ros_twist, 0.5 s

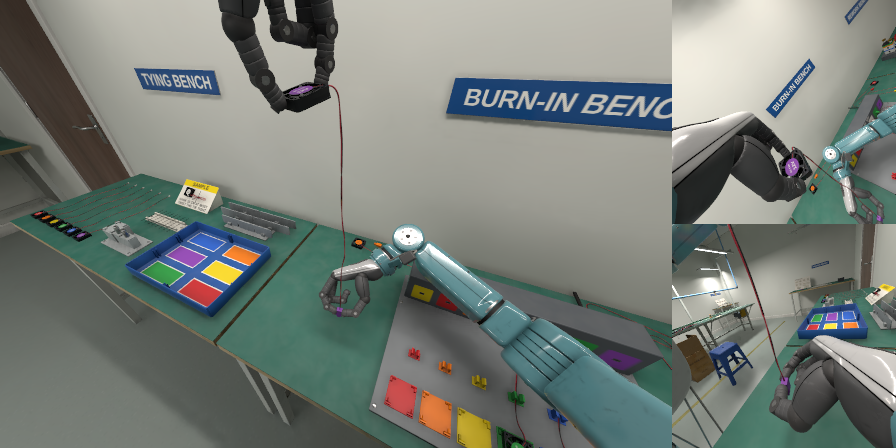R 431 -2 87, -76 30 -58, 35 94 2, 0, tips 17 34 106, 20 56 108, 7 44 67. L 426 30 498, 16 -20 -97, -62 74 -26, 25, tips 15 -15 124, 16 -65 125, 7 -45 62. Base. Head 0 37. Camera 176 0 517, 80 0 -60, 0 -100 0

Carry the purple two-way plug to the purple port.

right_twist: {linear: {x: 0.000, y: 0.000, z: 0.000}, angular: {x: 0.00, y: 0.00, z: 0.00}}
right_gripper: {position: 0.000}
right_thumb: {thumb_x: 0.000, thumb_y: 0.000, thumb_z: 0.000}
right_index: {index_x: 0.000, index_y: 0.000, index_z: 0.000}
right_middle: {middle_x: 0.000, middle_y: 0.000, middle_z: -0.005}
left_twist: {linear: {x: 0.000, y: 0.000, z: 0.000}, angular: {x: 0.00, y: 0.00, z: 0.00}}
left_gripper: {position: 0.010}
left_thumb: {thumb_x: 0.000, thumb_y: 0.000, thumb_z: 0.000}
left_index: {index_x: 0.000, index_y: 0.000, index_z: 0.000}
left_middle: {middle_x: 0.000, middle_y: 0.000, middle_z: 0.000}
cmd_vel: {linear: {x: -0.024, y: -0.035}, angular: {z: -0.074}}
head: {pan: 0.00, tilt: 0.00}
